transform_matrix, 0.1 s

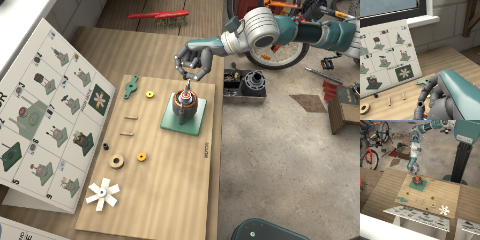R 529 -197 183, 25 63 -74, 92 -38 -1, 3, tips 18 34 106, 19 58 108, 6 44 64, -10 41 58, -22 41 52. Camera 365 280 721, 19 -53 -83, -93 -37 3
matrix: 0.291 0.923 0.251 0.529 0.678 -0.384 0.627 -0.197 0.675 -0.013 -0.738 0.183; gripper: 0.003; thumb: 0.018 0.034 0.106; index: 0.019 0.058 0.108; middle: 0.006 0.044 0.064; ring: -0.010 0.041 0.058; little: -0.022 0.041 0.052

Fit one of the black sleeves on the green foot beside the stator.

matrix: 0.264 0.938 0.224 0.524 0.688 -0.346 0.637 -0.243 0.675 -0.014 -0.737 0.181; gripper: 0.001; thumb: 0.017 0.036 0.105; index: 0.019 0.055 0.106; middle: 0.006 0.045 0.065; ring: -0.010 0.042 0.057; little: -0.021 0.040 0.053
